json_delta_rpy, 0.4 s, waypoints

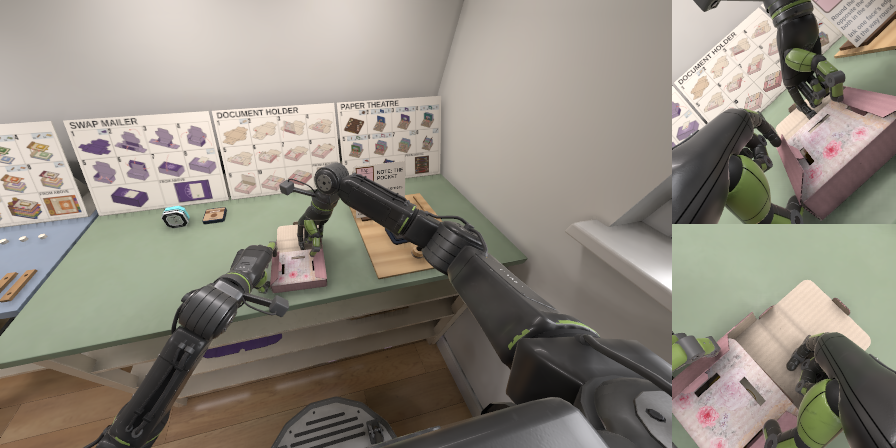R 504 -21 826, -60 18 -78, 79 31 -53, 40, tips 15 9 115, 15 84 116, 6 44 74, -10 40 66, -21 39 59. L 457 73 837, 39 -13 -91, -87 29 -41, 40, tips 14 -9 116, 15 -85 116, 6 -44 74, -10 -40 66, -21 -39 60. Base. Head -12 44. Camera 101 -17 1315, 70 -15 -70, -21 -98 0

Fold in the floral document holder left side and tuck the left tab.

{"right": {"position": {"x": -1.5, "y": 0.1, "z": -5.5}, "rotation": {"roll": -0.3, "pitch": 0.9, "yaw": 0.1}, "grip": 0.48, "thumb": {"thumb_x": -0.1, "thumb_y": -0.1, "thumb_z": 0.0}, "index": {"index_x": -0.4, "index_y": 11.0, "index_z": 0.3}, "middle": {"middle_x": 0.0, "middle_y": 0.0, "middle_z": 0.4}, "ring": {"ring_x": -0.1, "ring_y": 0.0, "ring_z": 0.0}, "little": {"little_x": 0.4, "little_y": 0.1, "little_z": 0.1}}, "left": {"position": {"x": 0.1, "y": -3.0, "z": -0.5}, "rotation": {"roll": 0.4, "pitch": 1.8, "yaw": -1.4}, "grip": 0.41, "thumb": {"thumb_x": 2.0, "thumb_y": 0.0, "thumb_z": -1.0}, "index": {"index_x": 0.0, "index_y": 0.1, "index_z": 0.0}, "middle": {"middle_x": 0.0, "middle_y": 0.1, "middle_z": 0.0}, "ring": {"ring_x": -0.1, "ring_y": 0.6, "ring_z": 0.4}, "little": {"little_x": -0.6, "little_y": 0.0, "little_z": 0.1}}, "base": {"forward": -0.1, "left": 0.1, "turn_left": 0.0}}
